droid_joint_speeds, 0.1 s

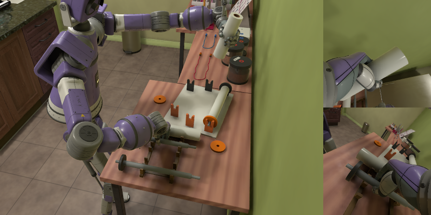R joints 58 67 -74 114 90 -46 -44, 340 -181 44, 0 -2 -100, 18 98 -2, 16, tips 15 33 123, 20 64 125, 4 64 125, -13 64 122. L joints 93 22 -55 32 139 -79 26, 602 63 428, -47 -88 5, -84 46 27, 16, tips 15 -31 122, 20 -65 124, 4 -59 124, -12 -63 120. Torso joints 528. Base. Camera 409 -1053 954, -5 77 -64, 100 6 -1

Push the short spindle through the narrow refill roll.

[0.20, 0.10, 0.14, 0.23, 0.10, -0.25, 0.21, 0.99, 0.000, 0.000, 0.000, 0.004, -0.010, 0.005, 0.000, 0.000, 0.000, 0.000, 0.000, 0.000, 0.00, 0.00, 0.00, -0.01, 0.00, 0.00, 0.00, 0.98, -0.010, 0.010, 0.000, 0.000, 0.000, 0.000, 0.000, 0.000, 0.000, 0.000, 0.000, 0.000, 0.000, 0.000, 0.000, 0.00]
